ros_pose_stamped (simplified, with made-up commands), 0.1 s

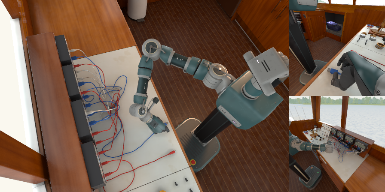R 320 -187 847, -52 5 -85, 3 100 4, 11, tips 18 28 106, 17 66 108, 6 43 74, -10 40 66, -22 39 59. Base. Camera 740 -7 1985, -35 -30 -89, -77 64 8
pose: {position: {x: 0.3196, y: -0.1871, z: 0.8471}, orientation: {x: -0.011, y: -0.962, z: -0.022, w: 0.272}}
gripper: {position: 0.0114}
thumb: {thumb_x: 0.0177, thumb_y: 0.0283, thumb_z: 0.1063}
index: {index_x: 0.0173, index_y: 0.0661, index_z: 0.1077}
middle: {middle_x: 0.0062, middle_y: 0.0433, middle_z: 0.0743}
ring: {ring_x: -0.0102, ring_y: 0.0401, ring_z: 0.0662}
little: {little_x: -0.0219, little_y: 0.0395, little_z: 0.0590}
base: {forward: 0.0000, left: 0.0000, turn_left: 0.000}

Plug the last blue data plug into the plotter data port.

pose: {position: {x: 0.3174, y: -0.1852, z: 0.8287}, orientation: {x: -0.015, y: -0.962, z: -0.023, w: 0.272}}
thumb: {thumb_x: 0.0176, thumb_y: 0.0282, thumb_z: 0.1063}
index: {index_x: 0.0169, index_y: 0.0659, index_z: 0.1076}
middle: {middle_x: 0.0062, middle_y: 0.0439, middle_z: 0.0739}
ring: {ring_x: -0.0104, ring_y: 0.0403, ring_z: 0.0658}
little: {little_x: -0.0213, little_y: 0.0397, little_z: 0.0583}
